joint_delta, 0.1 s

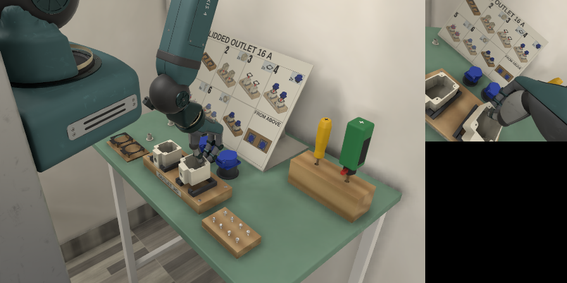R joints 8 62 142 -59 8, 375 -24 95, -3 9 -100, 97 -24 -5, 0, tips 15 40 123, 21 55 124, 5 53 124. Torso joints 838. Base. Camera -206 -467 608, 68 49 -54, 59 -81 1

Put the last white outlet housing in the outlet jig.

R494487480568451500t501507497i499495498m500495498 B500500500
